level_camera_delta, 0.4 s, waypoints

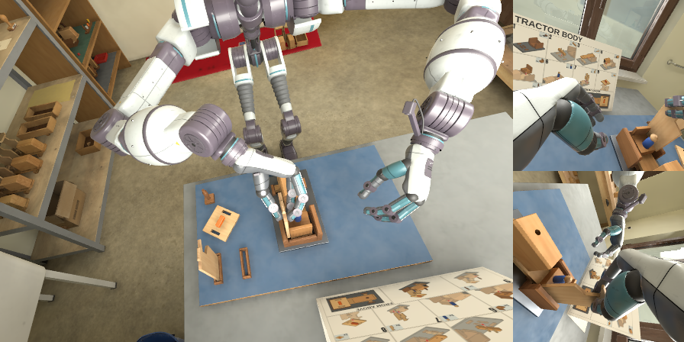R -31 565 236, 12 75 -65, 99 -3 15, 4, tips 21 44 154, 29 67 156, 5 69 154. L 173 621 269, -76 64 -12, -16 0 99, 23, tips 21 -36 153, 30 -80 155, 6 -80 155. Base. Camera 771, -14 84 52, 99 17 0

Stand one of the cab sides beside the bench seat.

R499517505496501501496t501511497i500491497m500497499 L500500500500500500499t500500500i500501500m500500500 B500500500
